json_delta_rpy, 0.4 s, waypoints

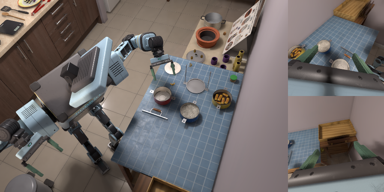R 379 -310 453, 78 18 -60, 30 -95 12, 110. L 330 448 258, 68 -40 -62, -65 -72 -25, 110. Base. Camera 946 -225 1376, -45 36 -82, 71 70 -9

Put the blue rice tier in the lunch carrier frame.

{"left": {"position": {"x": 36.6, "y": 0.3, "z": -36.2}, "rotation": {"roll": -4.7, "pitch": 4.0, "yaw": 0.7}, "grip": 0.48}}
